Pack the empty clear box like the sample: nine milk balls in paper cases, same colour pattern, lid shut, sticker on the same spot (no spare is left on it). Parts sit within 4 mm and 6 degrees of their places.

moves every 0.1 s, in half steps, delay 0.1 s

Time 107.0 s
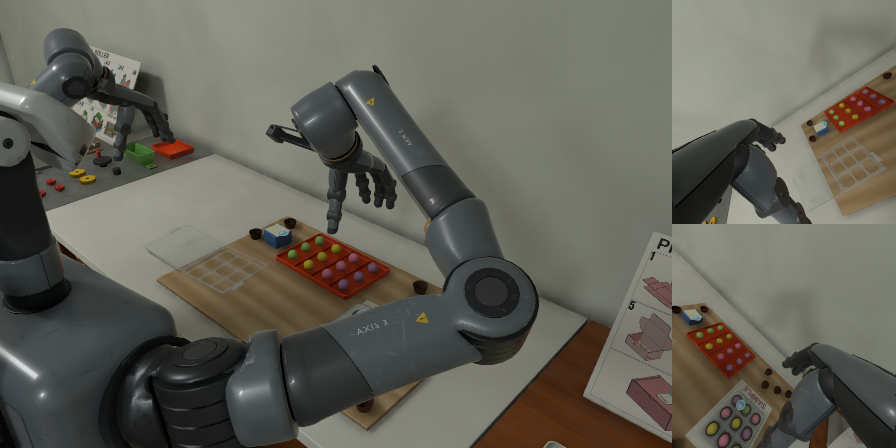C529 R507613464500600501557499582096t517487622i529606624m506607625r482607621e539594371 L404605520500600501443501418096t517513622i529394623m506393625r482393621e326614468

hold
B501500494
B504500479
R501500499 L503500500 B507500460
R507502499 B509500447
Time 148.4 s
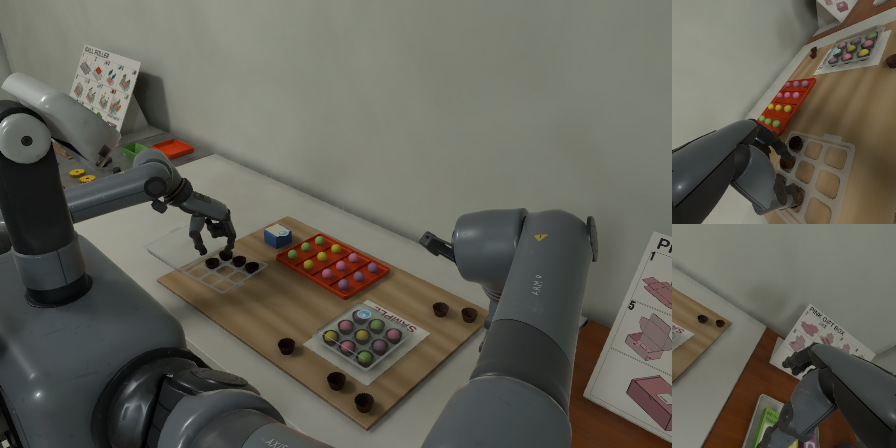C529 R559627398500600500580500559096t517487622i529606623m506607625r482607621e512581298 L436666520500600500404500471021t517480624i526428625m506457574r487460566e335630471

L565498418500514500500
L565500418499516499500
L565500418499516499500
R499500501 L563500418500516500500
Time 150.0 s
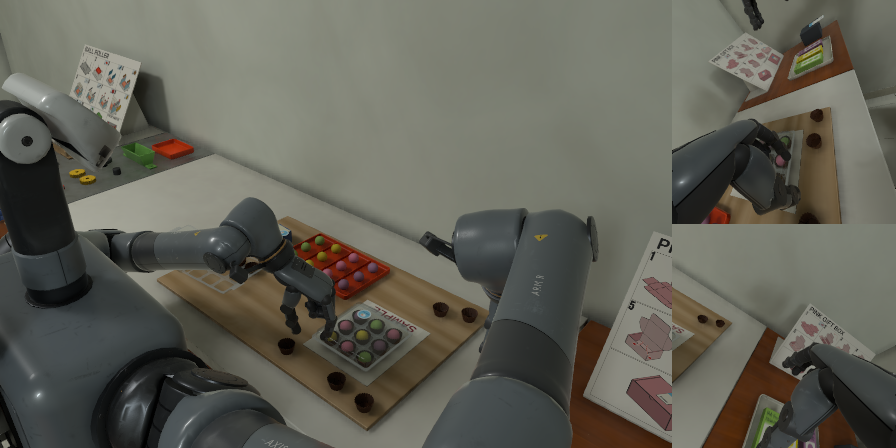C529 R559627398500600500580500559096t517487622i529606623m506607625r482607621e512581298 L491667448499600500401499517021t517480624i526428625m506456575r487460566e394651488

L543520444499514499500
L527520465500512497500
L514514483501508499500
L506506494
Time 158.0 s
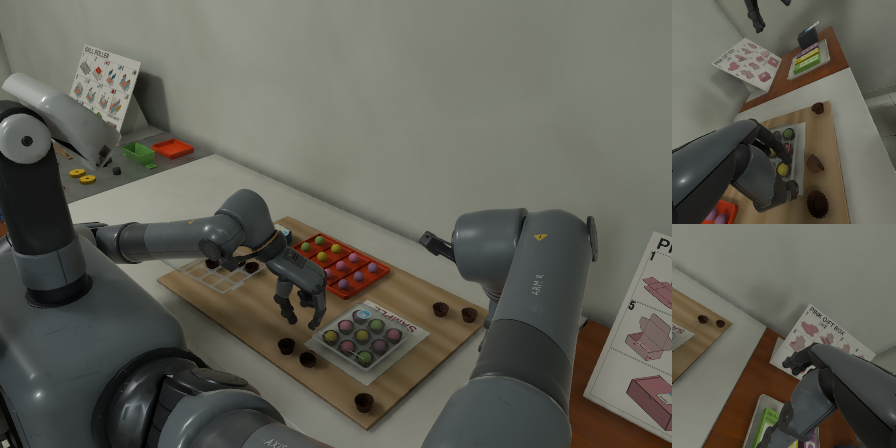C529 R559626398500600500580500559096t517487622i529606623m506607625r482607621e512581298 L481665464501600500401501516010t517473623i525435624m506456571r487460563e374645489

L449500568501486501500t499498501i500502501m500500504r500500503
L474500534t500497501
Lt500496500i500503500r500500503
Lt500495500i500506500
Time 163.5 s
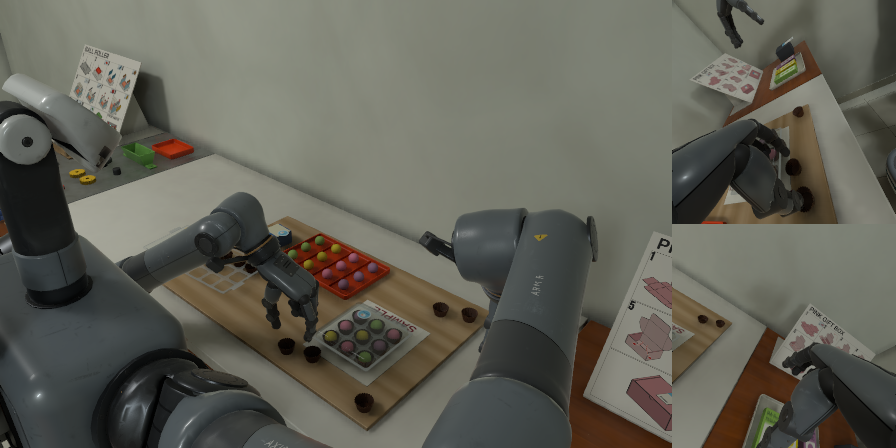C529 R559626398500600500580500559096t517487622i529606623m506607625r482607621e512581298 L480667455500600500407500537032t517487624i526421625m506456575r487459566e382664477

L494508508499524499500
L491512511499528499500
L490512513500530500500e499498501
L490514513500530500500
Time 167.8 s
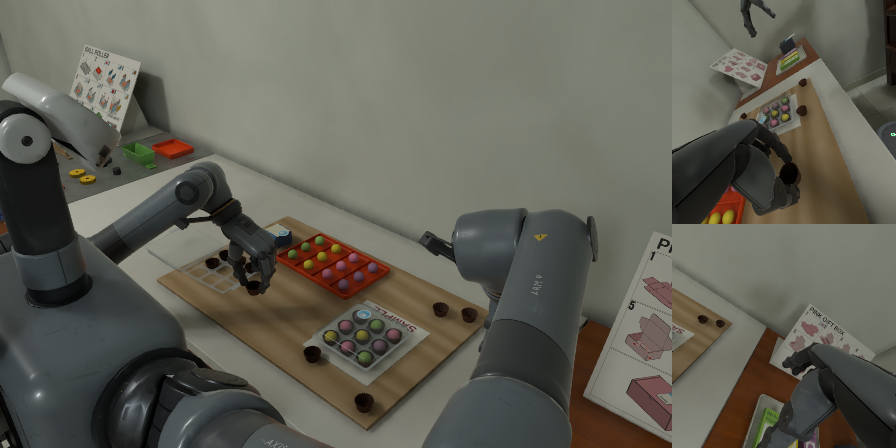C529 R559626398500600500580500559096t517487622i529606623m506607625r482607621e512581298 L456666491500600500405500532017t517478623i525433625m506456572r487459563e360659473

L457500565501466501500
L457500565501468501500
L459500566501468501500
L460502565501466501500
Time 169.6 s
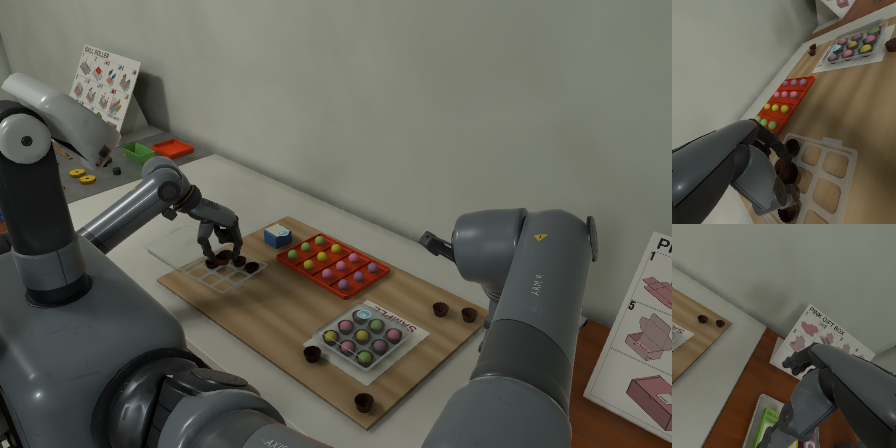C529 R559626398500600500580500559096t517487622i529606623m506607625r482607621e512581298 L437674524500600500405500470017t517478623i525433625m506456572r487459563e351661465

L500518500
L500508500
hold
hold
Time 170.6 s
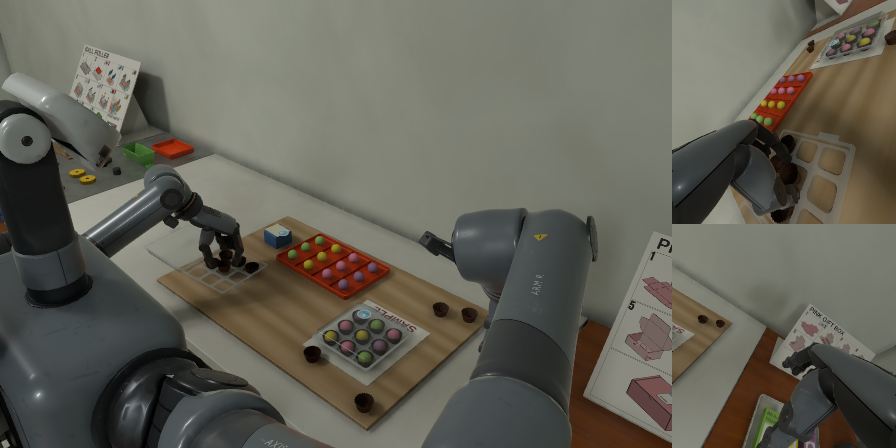C529 R559626398500600500580500559096t517487622i529606623m506607625r482607621e512581298 L437675524500600500405500470019t517479623i525431625m506456572r487459563e351661464

Li500498500
Li500497500m500500501r500500501
Lt500499500m500500502r500500502
L500496500m500500503
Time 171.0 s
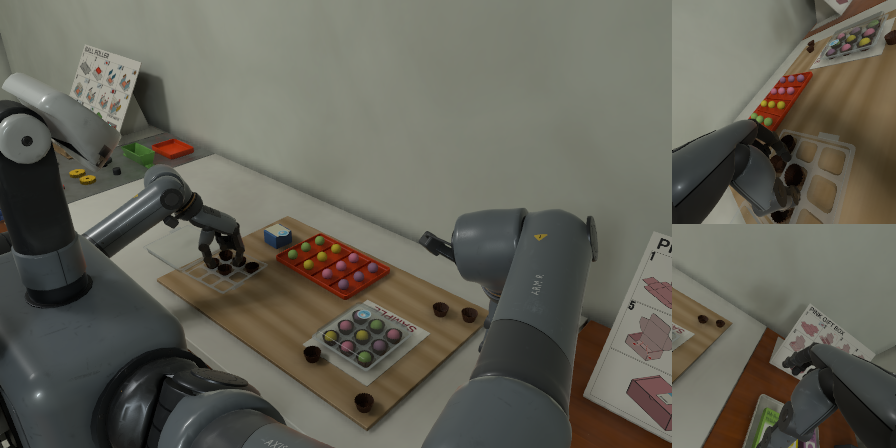C529 R559626398500600500580500559096t517487622i529606623m506607625r482607621e512581298 L437675524500600500405500470021t516480623i526429625m506456572r487459564e351661464

L504484496r500500502
L509468489
L520458472500506500500
L536458454500514500500
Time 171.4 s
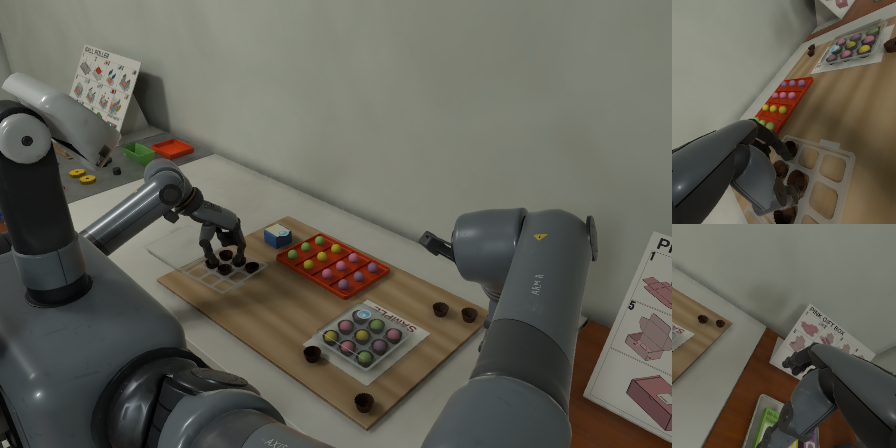C529 R559626398500600500580500559096t517487622i529606623m506607625r482607621e512581298 L439669520500600500404500471020t517479623i526428625m506456574r487460566e352660466

L551472432500520500500
L564488420500524500500
L567498414499526499500
L566500413499526499500
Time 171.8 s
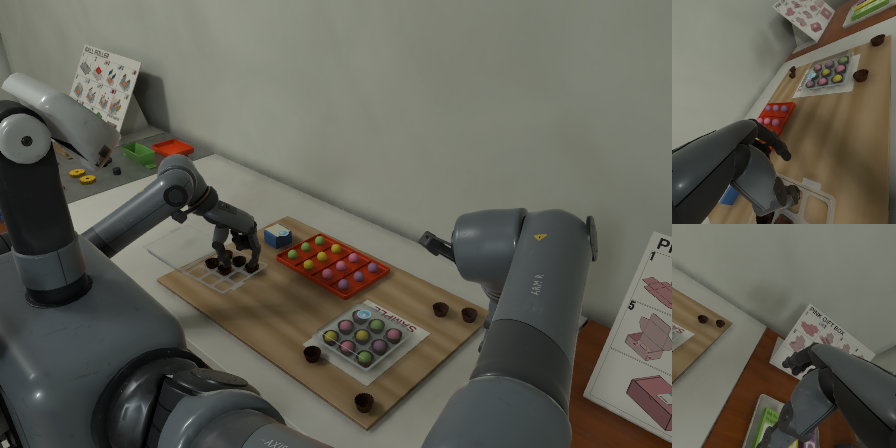C529 R559626398500600500580500559096t517487622i529606623m506607625r482607621e512581298 L452666504500600500401500488020t517479623i526428625m506456575r487459566e356660470

L566500413499526499500
L567498414499526499500
L567498414499526499500e552508521
L567500414500526500500e559510520
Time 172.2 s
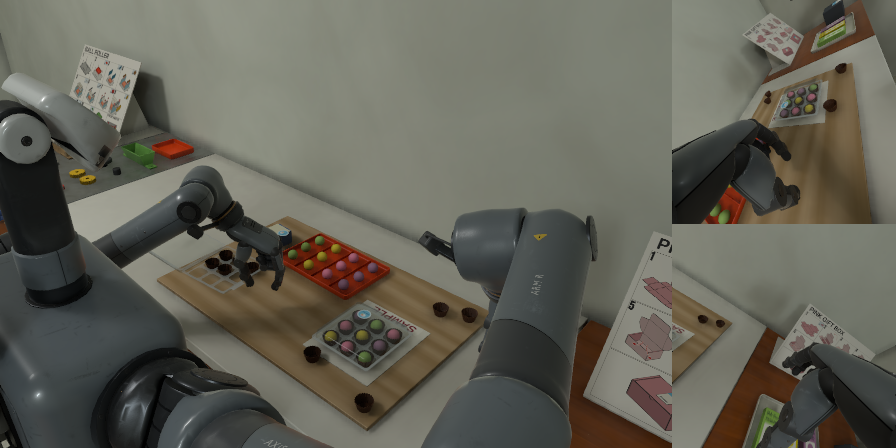C529 R559626398500600500580500559096t517487622i529606623m506607625r482607621e512581298 L466665485500600500400500508020t517479623i526428625m506456575r487459566e365661475

L567500414500526500500
L567500414499526499500
L565508415499526499500
L563516418499526499500
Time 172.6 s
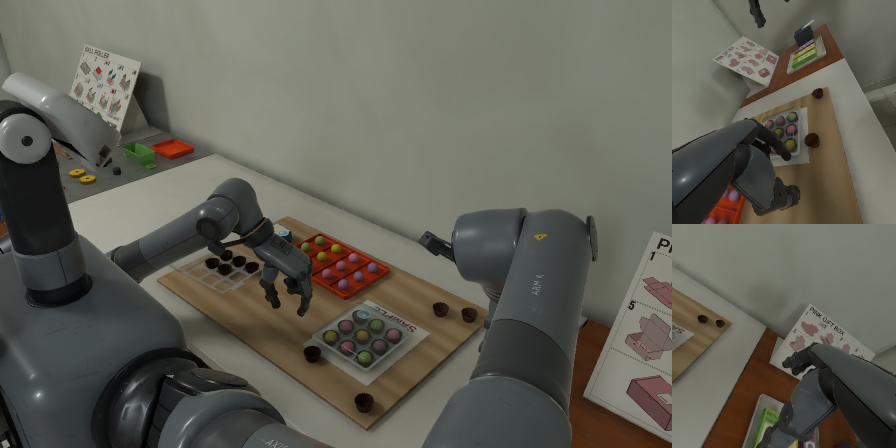C529 R559626398500600500580500559096t517487622i529606623m506607625r482607621e512581298 L481666466499600501404499528020t517479623i526428625m506456575r487459566e380662479

L548522435499524499500
L533524456499520499500
L517518475500514497500
L507508490500508497500
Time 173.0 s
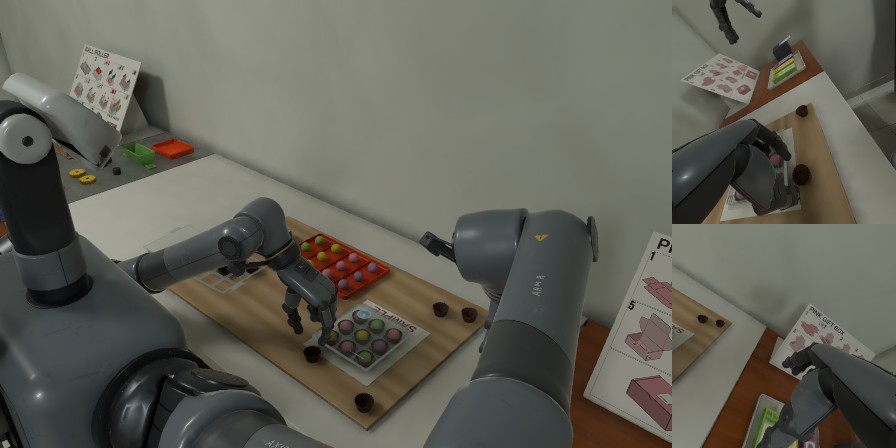C529 R559626398500600500580500559096t517487622i529606623m506607625r482607621e512581298 L489671455500600501409500542020t517479623i526428625m506456575r487459566e389663479

L501504499
hold
L500500500
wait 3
L496518499t500506500i500495500
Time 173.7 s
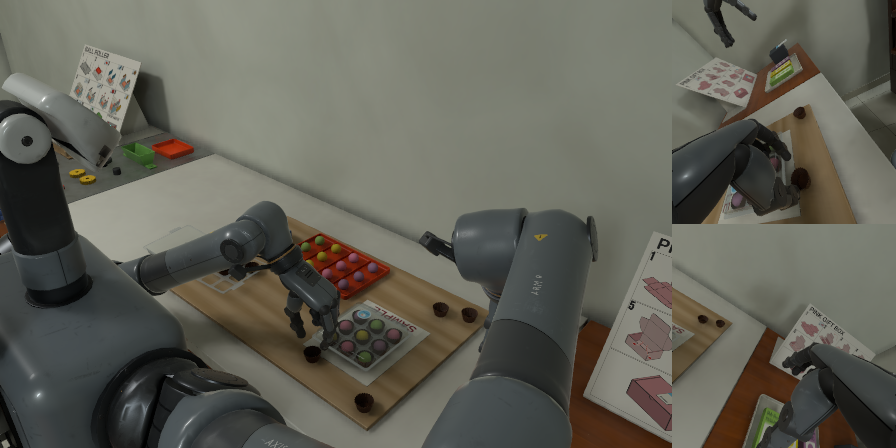C529 R559626398500600500580500559096t517487622i529606623m506607625r482607621e512581298 L489671455500600500410500543020t517479623i526428625m506456575r487459566e389663479

L493536499
L496534499
L497524500i500498500
L500512500
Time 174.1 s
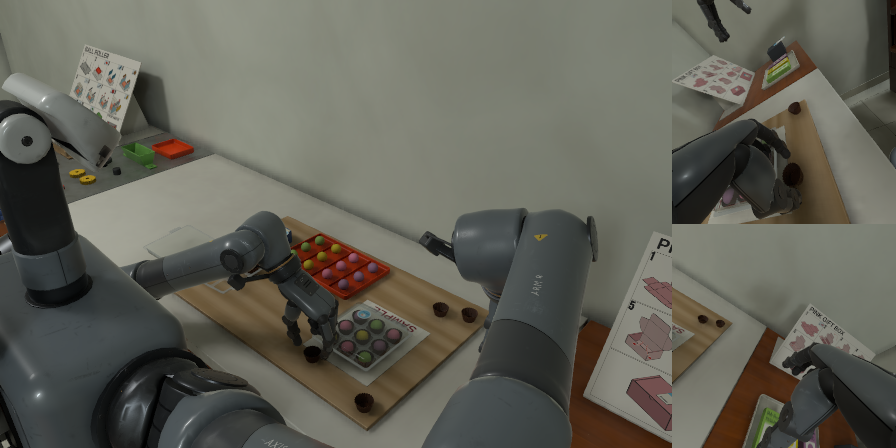C529 R559626398500600500580500559096t517487622i529606623m506607625r482607621e512581298 L488677454500600500410500543028t517484623i526423625m506456575r487459566e385665477

hold
hold
hold
Lt500494501i499506500
hold
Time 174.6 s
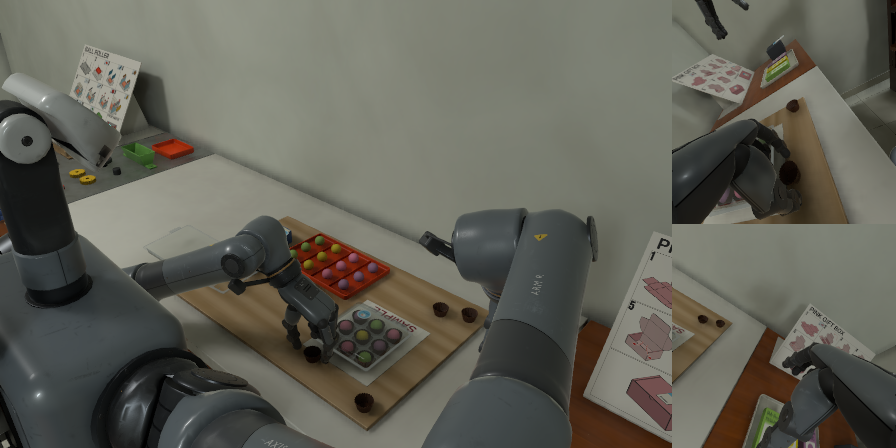C529 R559626398500600500580500559096t517487622i529606623m506607625r482607621e512581298 L488678454500600500410500543027t517484623i526424625m506456575r487459566e385665477

Lt500495500i499506500
Lt500495500i499506500
Lt500495500i499506500
Lt500495500i499506500
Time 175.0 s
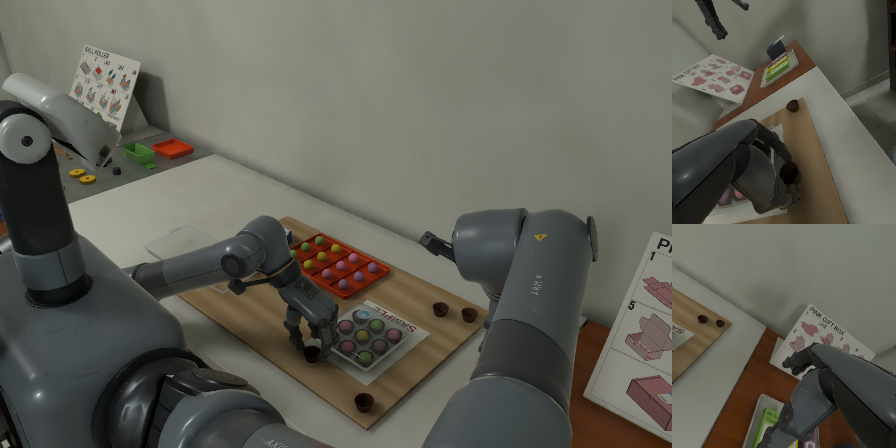C529 R559626398500600500580500559096t517487622i529606623m506607625r482607621e512581298 L488678454500600500410500543016t516477624i525432626m506456575r487459566e385665477

Lt501498499i500503499
Lt501498499i500504499m500500499r500500499
L500492500m500500498r500500498
L499476501i500503499m500500497
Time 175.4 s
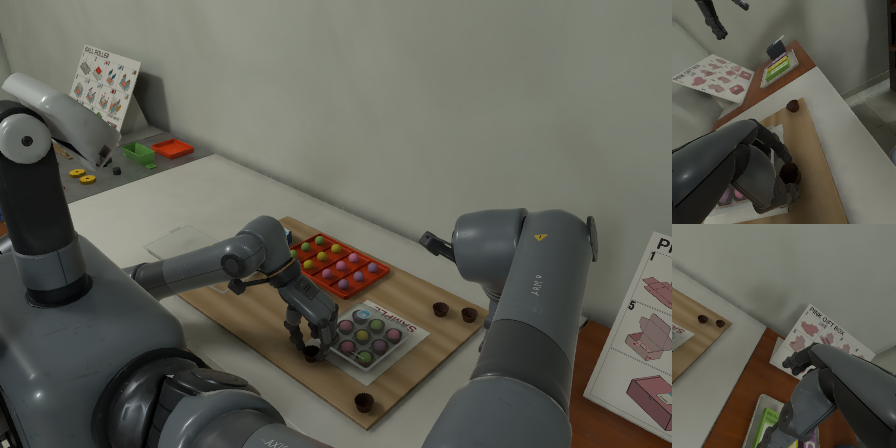C529 R559626398500600500580500559096t517487622i529606623m506607625r482607621e512581298 L488678454500600500410500543016t517477624i525433625m506456574r487459565e386664477

L497456506r500500498e514492509
L491436514e517486514
L477440534499496501500
L459460561499490501500
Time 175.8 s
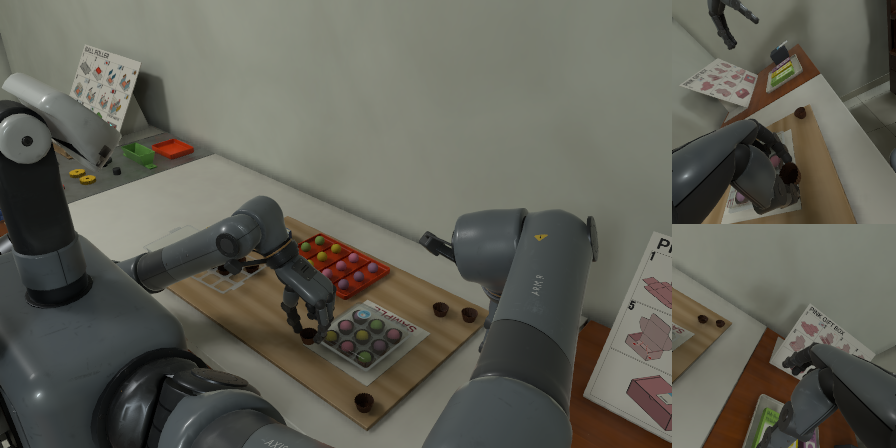C529 R559627398500600500580500559096t517487622i529606623m506607625r482607621e512581298 L486666458500600500409500542016t517478624i525433625m506456572r487459563e387662480

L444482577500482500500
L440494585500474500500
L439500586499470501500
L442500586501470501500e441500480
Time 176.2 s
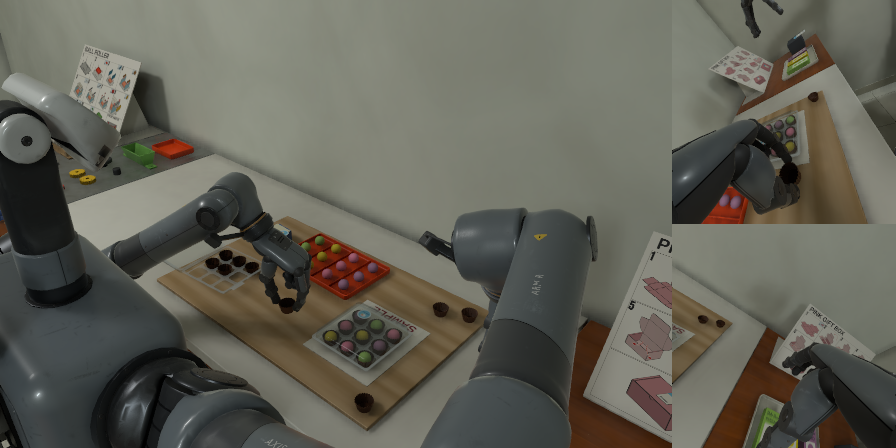C529 R559626398500600500580500559096t517487622i529606623m506607625r482607621e512581298 L473664476500600499403501525016t517478624i525433625m506456572r487459563e372660479

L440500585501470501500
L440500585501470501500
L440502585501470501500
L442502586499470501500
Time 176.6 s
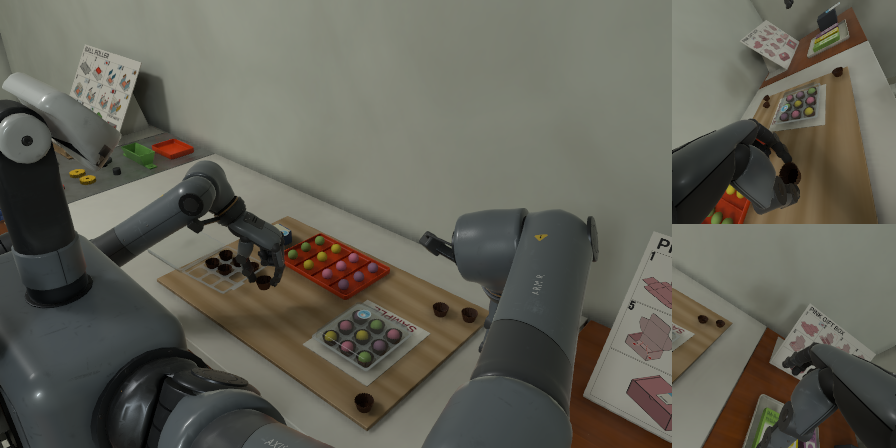C529 R559626398500600500580500559096t517487622i529606623m506607625r482607621e512581298 L460664495500600500400500503016t517478624i525433625m506456572r487459563e361659474

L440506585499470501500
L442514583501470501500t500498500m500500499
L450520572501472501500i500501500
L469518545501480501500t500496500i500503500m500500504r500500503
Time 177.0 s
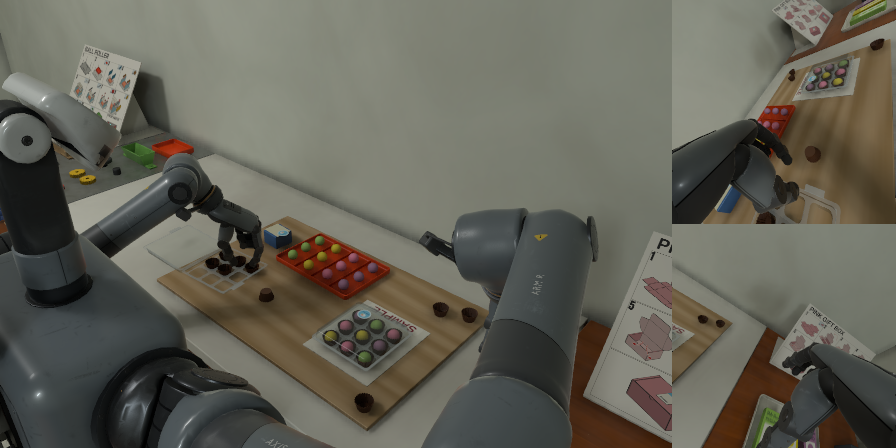C529 R559626398500600500580500559096t517487622i529606623m506607625r482607621e512581298 L448666513500600499402500480012t517474623i525436624m506456571r487459563e355659470

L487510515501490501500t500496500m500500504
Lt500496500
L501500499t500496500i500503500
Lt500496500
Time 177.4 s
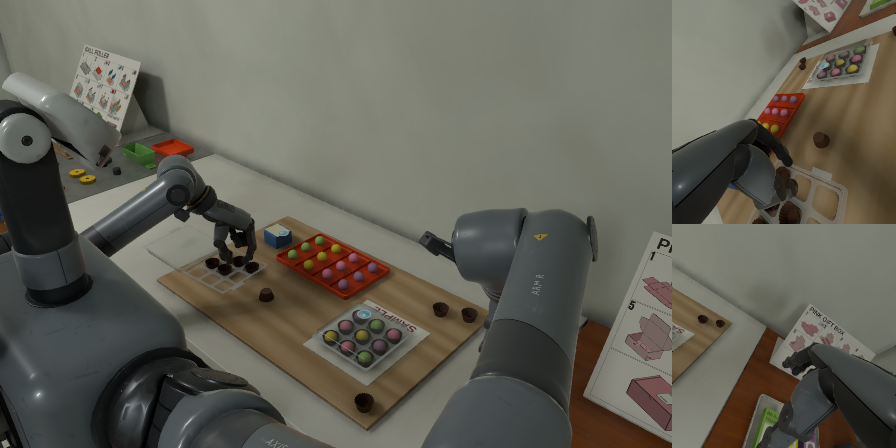C529 R559626398500600500580500559096t517487622i529606623m506607625r482607621e512581298 L446668515500600500403500476006t517470623i525439624m506456575r487459566e354659469

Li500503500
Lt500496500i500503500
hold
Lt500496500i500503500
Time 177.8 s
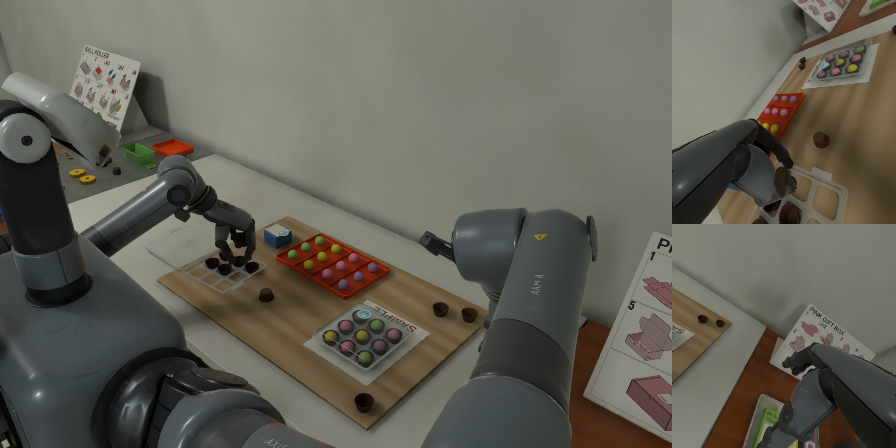C529 R559626398500600500580500559096t517487622i529606623m506607625r482607621e512581298 L446668515500600500403500476000t517466623i524442624m506456575r487459566e354659469

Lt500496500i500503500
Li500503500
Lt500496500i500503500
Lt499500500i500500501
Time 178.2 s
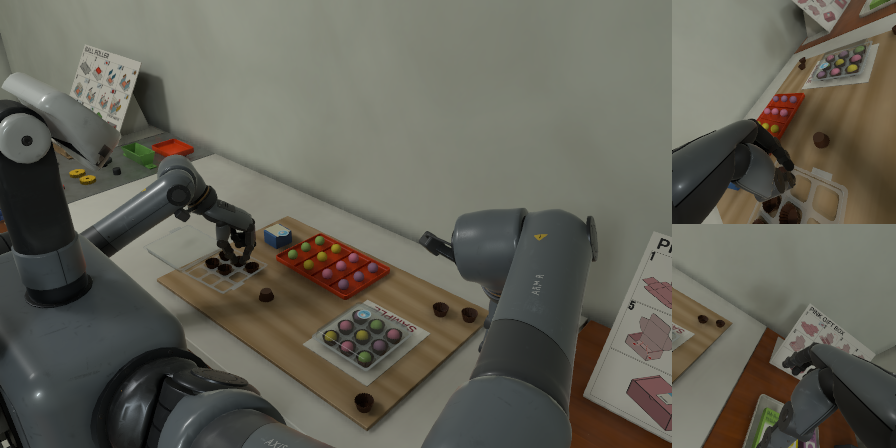C529 R559626398500600500580500559096t517487622i529606623m506607625r482607621e512581298 L446668515500600500403500476000t517462623i524446624m506456575r487459566e354659469

L503500497494500500500t500509500i501491500
L507502496484500499500t499515500i501485500
L513504493477498497500t500519500i502482500
L520506489472498497500t500516500i502485500
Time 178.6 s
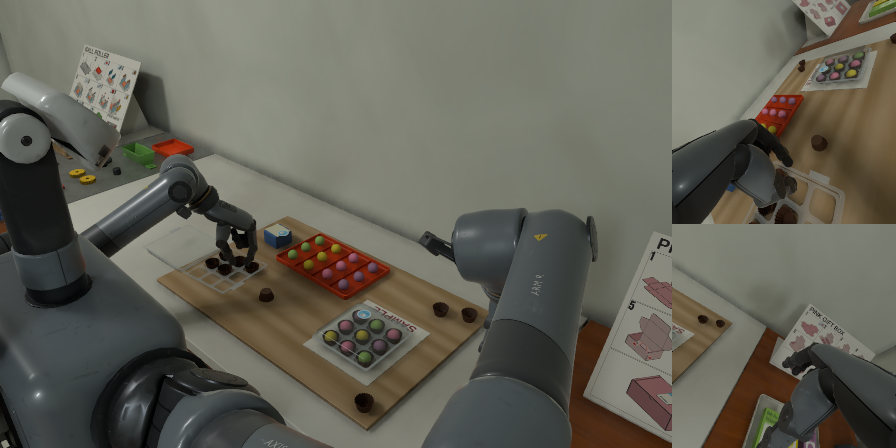C529 R559626398500600500580500559096t517487622i529606623m506607625r482607621e512581298 L448668513501599490403498476013t517474624i525432625m506456575r487459566e356659471

L526510483469500497500i501491500
L527510482467498498500
L528510480467498498500
L530510479469498497500
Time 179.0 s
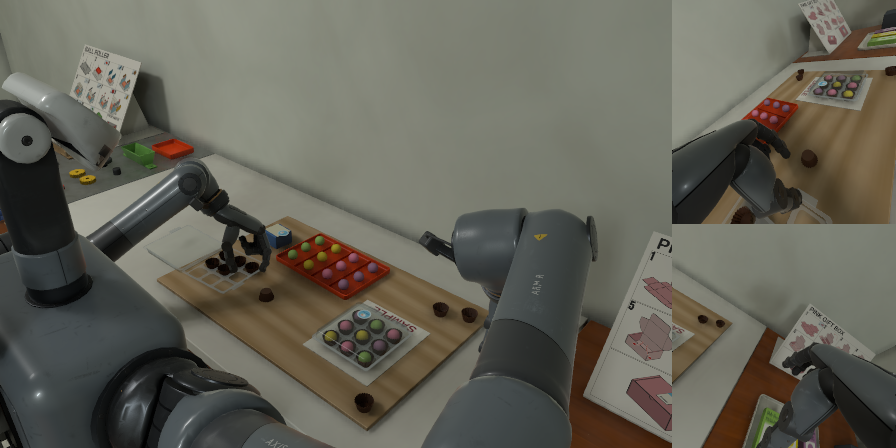C529 R559626398500600500580500559096t517487622i529606623m506607625r482607621e512581298 L455670508502593463403493476028t517484623i526424625m506456575r487459566e363661473

L528510480469498497500
L528512480467498496500
L524512482469500497500
L517508489473500498500
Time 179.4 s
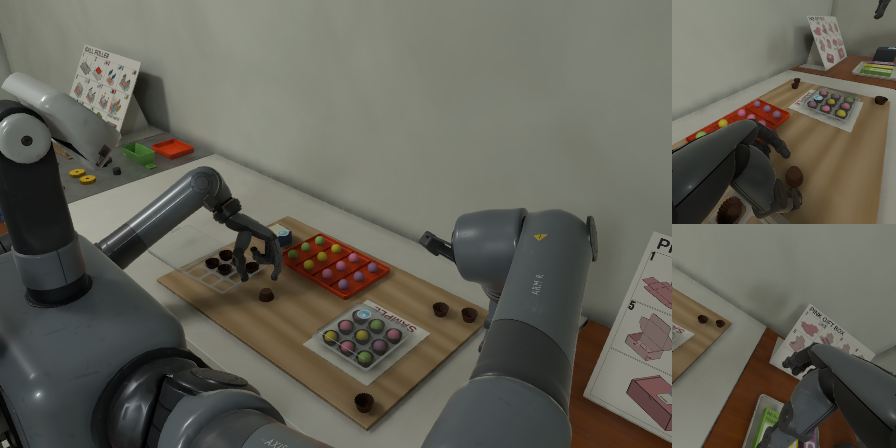C529 R559626398500600500580500559096t517487622i529606623m506607625r482607621e512581298 L460672504504583444403490477028t517484623i526424625m506456575r487459566e369663474

L510504493480498497500
L504502496487498499500
hold
hold
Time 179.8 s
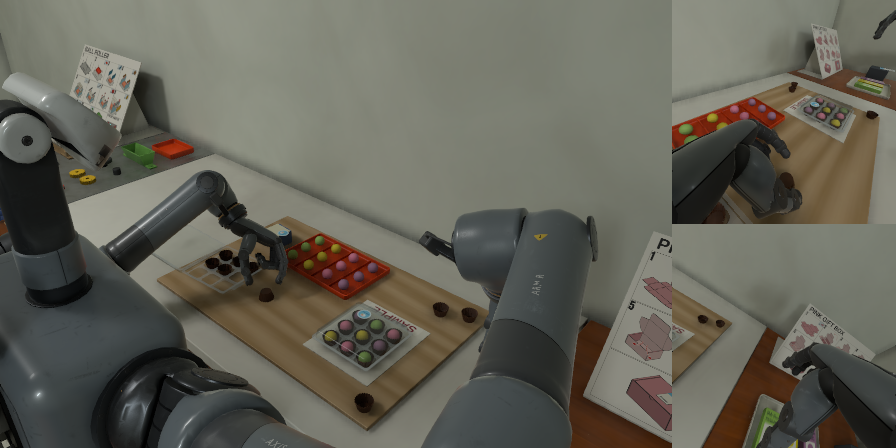C529 R559626398500600500580500559096t517487622i529606623m506607625r482607621e512581298 L461673502505577436403488478028t517484623i526424625m506456575r487459566e371664474

hold
hold
L500500500
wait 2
L501522501
L503542503
L501540501
L500526500
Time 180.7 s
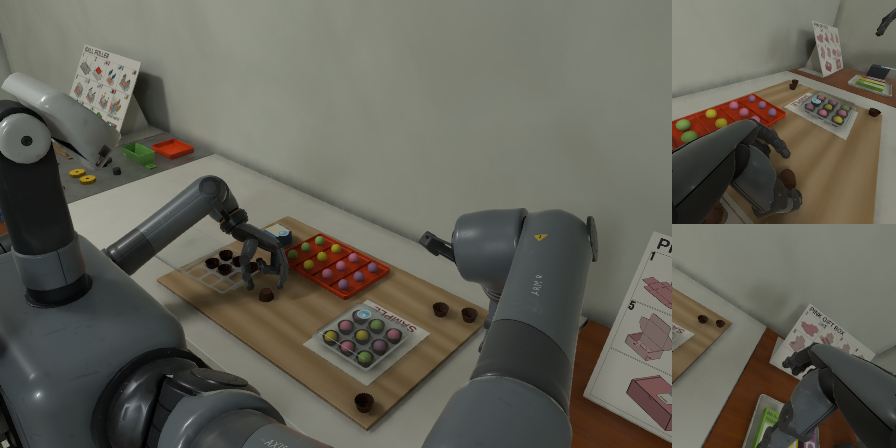C529 R559626398500600500580500559096t517487622i529606623m506607625r482607621e512581298 L462678503505577436403488478028t517484623i526424625m506456575r487459566e371666472

L500512500
hold
hold
Lt500496500i500502500
Lt500494500i500505500
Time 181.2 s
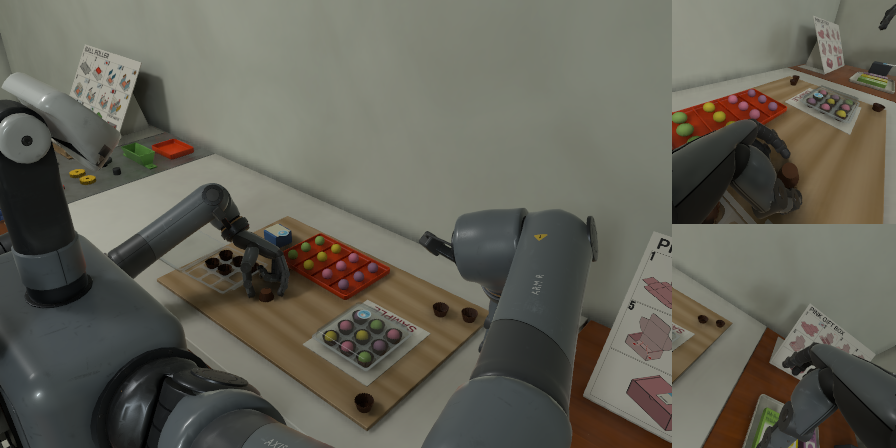C529 R559626398500600500580500559096t517487622i529606623m506607625r482607621e512581298 L462681503505577436403488478027t517483623i526424625m506456575r487459566e371666472

Lt500494500
Lt500495500i500505500
Lt500496500i500504500
Lt500497500i500504500
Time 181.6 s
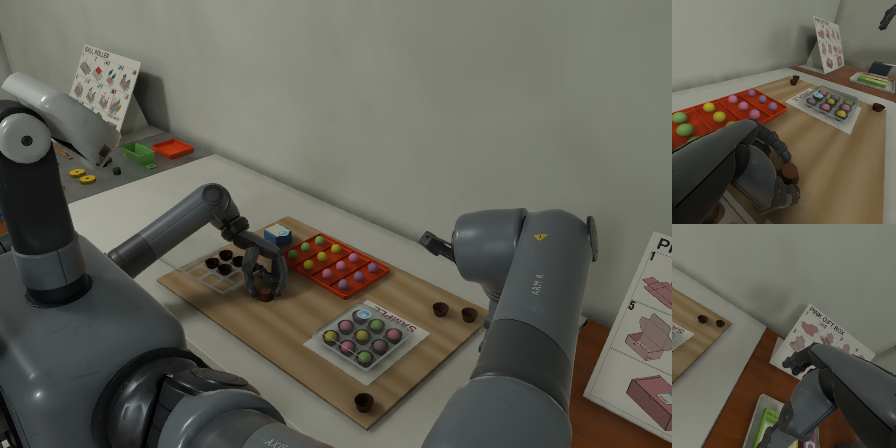C529 R559626398500600500580500559096t517487622i529606623m506607625r482607621e512581298 L462681503505577436403488478017t517477624i526430625m506456575r487459566e371666472

Lt500497500i500504500
Lt500496500i500504500
Lt500496500i500504500
Lt500501500i500501500
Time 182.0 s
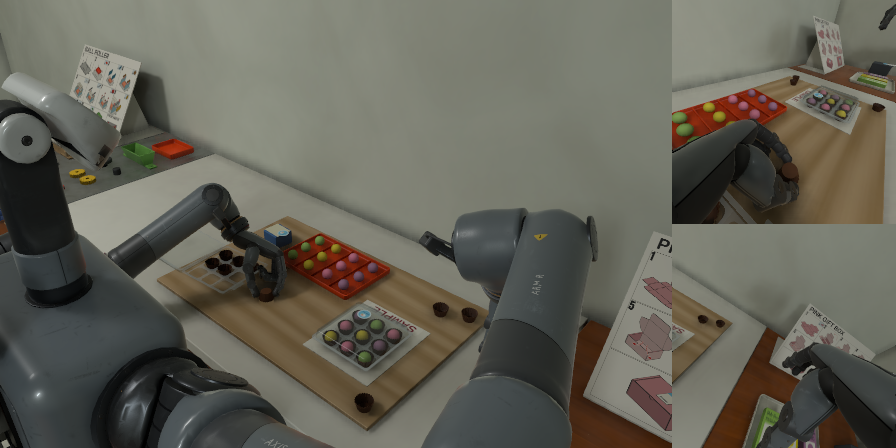C529 R559626398500600500580500559096t517487622i529606623m506607625r482607621e512581298 L462681503505577436403488478012t517474624i525434625m506456575r487459566e371666472

Lt500499499i500502499m500500499r500500499
L500494500m500500498r500500498
L500488500t500496499i500503499m500500497
L500484500507500501500t500496500r500500498
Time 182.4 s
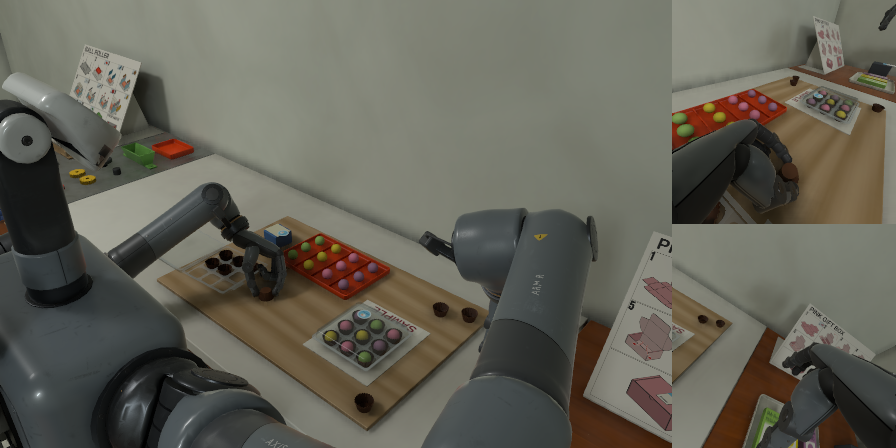C529 R559626398500600500580500559096t517487622i529606623m506607625r482607621e512581298 L462680503505577436403488478013t517474623i525434624m506456573r487459565e371666472

L500482500516498501500m500500498
L500482500524494502500
L501484499531494503500
L503486497535494504500i500503500
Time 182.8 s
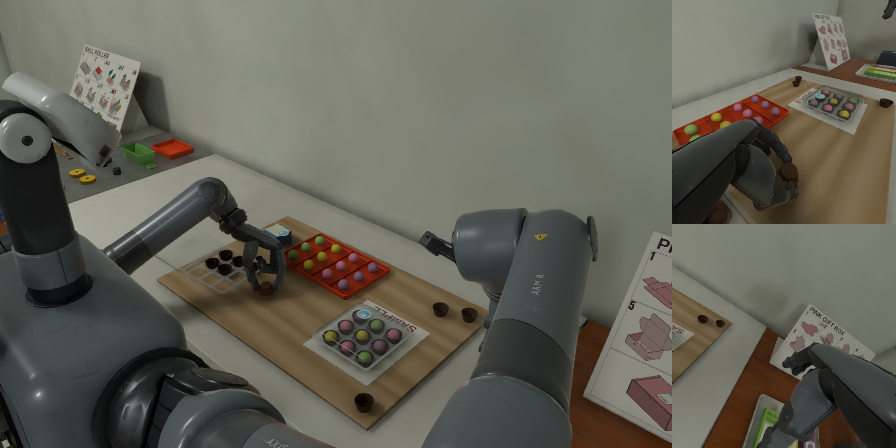C529 R559626398500600500580500559096t517487622i529606623m506607625r482607621e512581298 L462676503506587450404491473012t516474624i525434624m506456571r487459564e368664472

L503488497534492506500
L503492497534492506500
L501494499534494506500
L501496499534494506500
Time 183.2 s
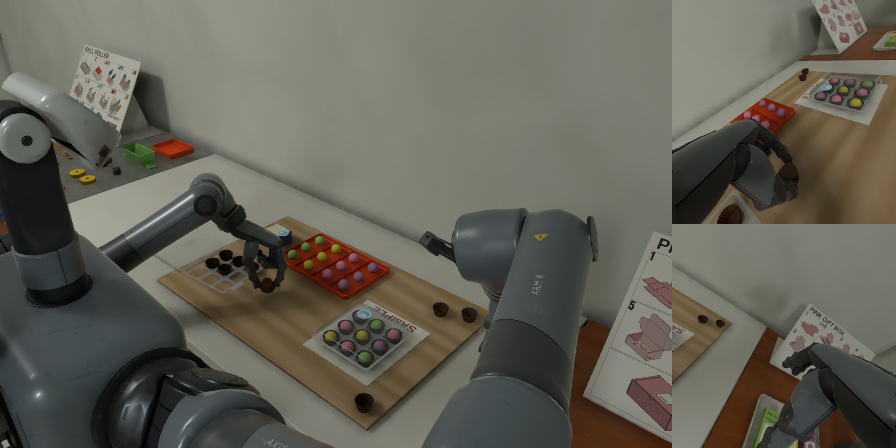C529 R559626398500600500580500559096t517487622i529606623m506607625r482607621e512581298 L462674504504597475406495466012t516474624i525434625m506456571r487459564e363663472

L503496497534494506500
L504496496534494506500
L506498497532494507500
L504500499534494509500
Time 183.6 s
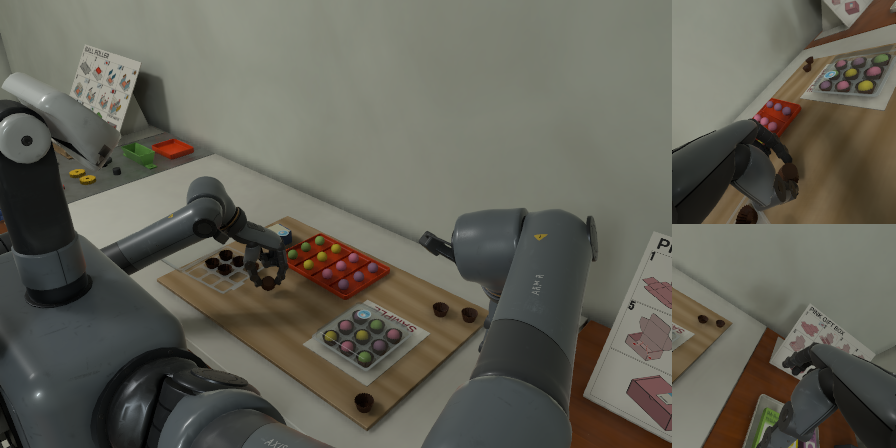C529 R559626398500600500580500559096t517487622i529606623m506607625r482607621e512581298 L463674504500600501408500460012t516474624i525434625m506456571r487459564e361661472

L504500499534494509500
L503502497534494509500
L503502497534494509500
L506502497534492509500
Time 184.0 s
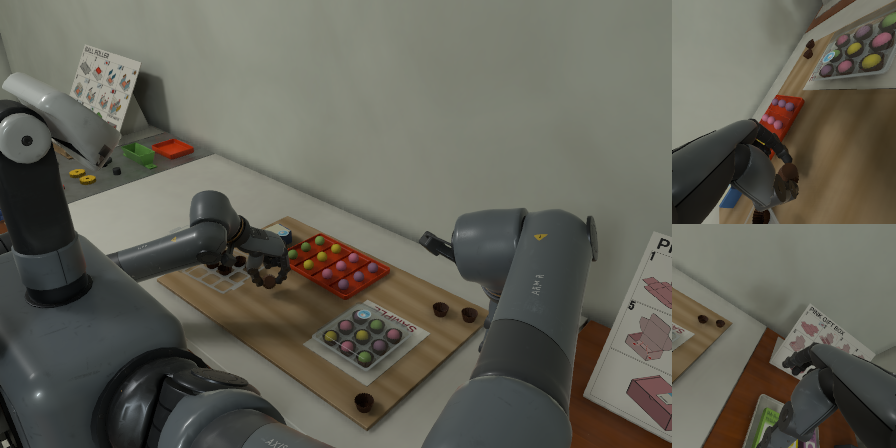C529 R559626398500600500580500559096t517487622i529606623m506607625r482607621e512581298 L464674504493596526410505456012t516474624i525434625m506456571r487459564e361660473

L506502497534492511500
L506504497534494511500
L504506499534494511500
L504508499532494513500
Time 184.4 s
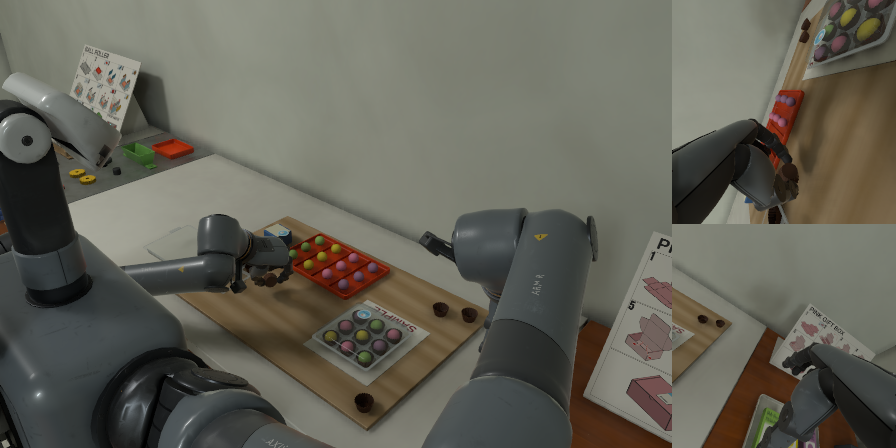C529 R559626398500600500580500559096t517487622i529606623m506607625r482607621e512581298 L465675505483586549412510453012t516474624i525434625m506456571r487459564e365660475

L504510499531494511500
L507512499531494511500
L506512500528494511500
L503510500523496509500
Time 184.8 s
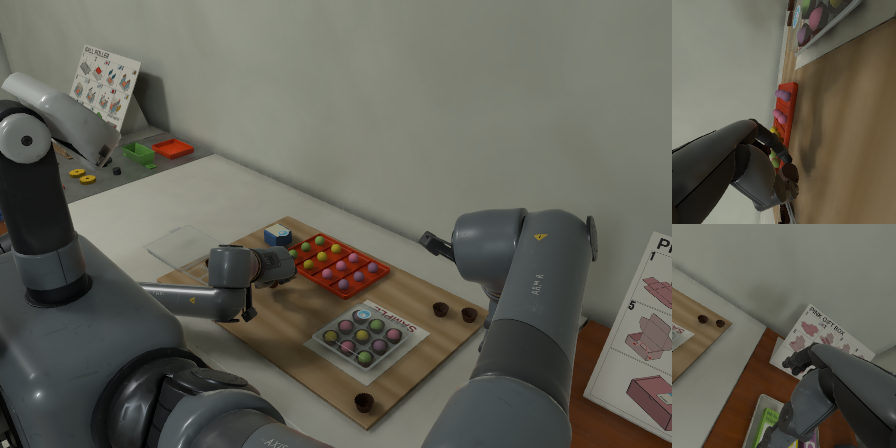C529 R559626398500600500580500559096t517487622i529606623m506607625r482607621e512581298 L465676505473570566413513452012t516474624i525434625m506456571r487459564e370661476

L501508499516498507500
L501504499507498504500t502497499
hold
L500500500
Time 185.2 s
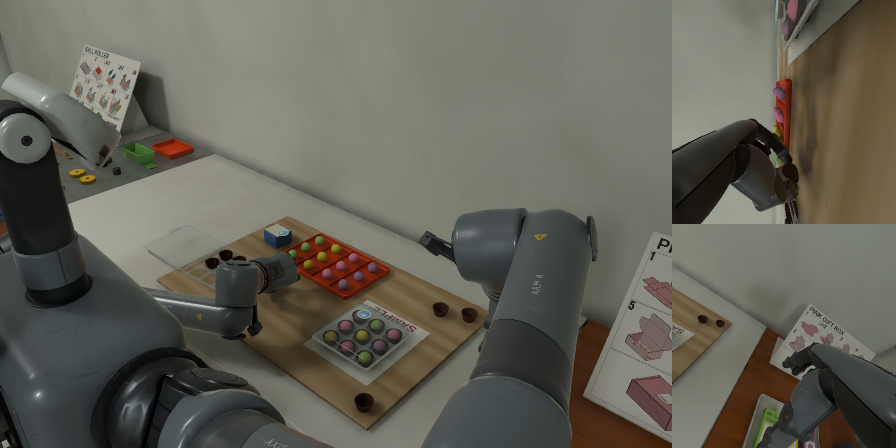C529 R559626398500600500580500559096t517487622i529606623m506607625r482607621e512581298 L466677505470564571414514451012t517474623i525434625m506456571r487459564e372662477

hold
hold
Lt500499500i500501500
Lt499500500i500501500
Lt500501500i500499500
